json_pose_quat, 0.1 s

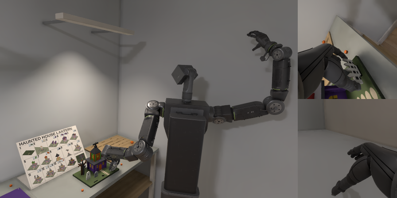R 126 -361 960, 96 28 -6, -8 45 89, 81, tips 13 -10 103, 18 89 104, 3 90 105, -11 90 102, -24 88 86. L 48 467 46, 14 24 -96, -89 46 -1, 45, tips 13 1 105, 12 -76 105, 5 -37 56, -8 -34 50, -18 -34 45. Base. Camera -1123 108 818, 97 11 -21, 12 -99 6
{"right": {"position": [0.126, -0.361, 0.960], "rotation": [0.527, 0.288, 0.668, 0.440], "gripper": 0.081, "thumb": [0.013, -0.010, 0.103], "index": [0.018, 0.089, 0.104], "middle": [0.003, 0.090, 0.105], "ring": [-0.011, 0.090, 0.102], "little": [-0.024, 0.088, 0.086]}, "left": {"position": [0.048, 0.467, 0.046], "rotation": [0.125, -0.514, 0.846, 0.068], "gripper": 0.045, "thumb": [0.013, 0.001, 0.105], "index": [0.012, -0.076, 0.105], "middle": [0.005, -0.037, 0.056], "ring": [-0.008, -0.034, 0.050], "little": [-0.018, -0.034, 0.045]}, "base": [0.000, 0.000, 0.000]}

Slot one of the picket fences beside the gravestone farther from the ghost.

{"right": {"rotation": [0.527, 0.289, 0.668, 0.439]}, "left": {"position": [0.049, 0.466, 0.038], "rotation": [0.125, -0.514, 0.846, 0.069], "gripper": 0.030, "thumb": [0.013, -0.005, 0.105], "index": [0.013, -0.070, 0.105], "ring": [-0.008, -0.033, 0.051]}}
